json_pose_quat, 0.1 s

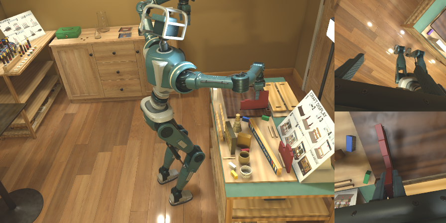R 491 -314 943, 4 -3 -100, 44 90 -1, 12. L 333 334 1273, 0 0 -100, 0 -100 0, 110. Base. Camera -564 -1525 2014, 28 75 -59, 91 -41 -9
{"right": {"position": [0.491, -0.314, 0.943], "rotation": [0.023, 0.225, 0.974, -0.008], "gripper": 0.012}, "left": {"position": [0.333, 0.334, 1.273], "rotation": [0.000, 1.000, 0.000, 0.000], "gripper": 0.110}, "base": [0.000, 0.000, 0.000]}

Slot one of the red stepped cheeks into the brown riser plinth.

{"right": {"position": [0.487, -0.312, 0.940], "rotation": [0.024, 0.225, 0.974, -0.008], "gripper": 0.007}, "left": {"position": [0.332, 0.334, 1.273]}}
